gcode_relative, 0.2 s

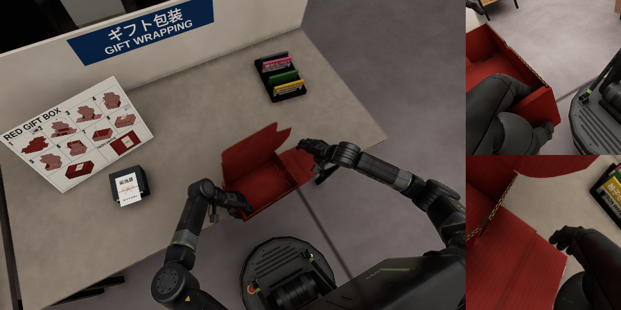R 440 -219 839, -12 -1 -99, 99 8 -12, 96, tips 15 -25 116, 21 118 116, 4 119 118, -13 119 114, -28 116 93. L 372 130 804, -39 4 -92, 18 98 -3, 3, tips 17 -49 121, 20 -69 125, 4 -65 125, -12 -61 121, -28 -64 109. Base. Camera 233 237 1818, 34 -18 -92, -44 -90 1

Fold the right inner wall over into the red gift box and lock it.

T1 G91 G1 X28.4 Y5.3 Z-15.1 A0.1 B0.2 C0.3 S96.0
T2 G91 G1 X0.3 Y0.4 Z-1.0 A0.0 B0.0 C0.0 S0.0
T2 M100 (thumb) 0.8 -2.9 -2.9
T2 M100 (index) 0.0 2.0 -1.0
